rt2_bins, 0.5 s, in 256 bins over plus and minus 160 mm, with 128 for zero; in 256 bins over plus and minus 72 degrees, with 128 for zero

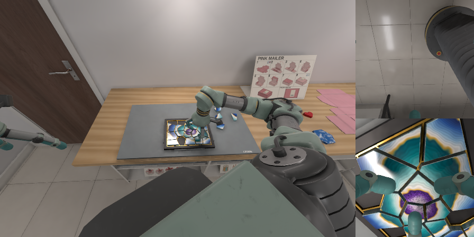R 387 -346 48, 3 2 -100, -12 99 2, 48, tips 0 -32 133, 28 17 133, -28 16 133. L 395 221 316, 0 0 -100, 0 -100 0, 142, tips 0 82 147, 71 -41 147, -71 -41 147. Base. Head -31 48. Camera 93 -41 611, 57 -34 -75, -51 -86 0

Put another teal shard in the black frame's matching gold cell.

0 110 32 129 126 131 193 166 128 128 128 128 128 128 128 128 128 128 127 128 128 128 128 0 128 128 128 128 128 128 128 128 128 128 128 128 128 128
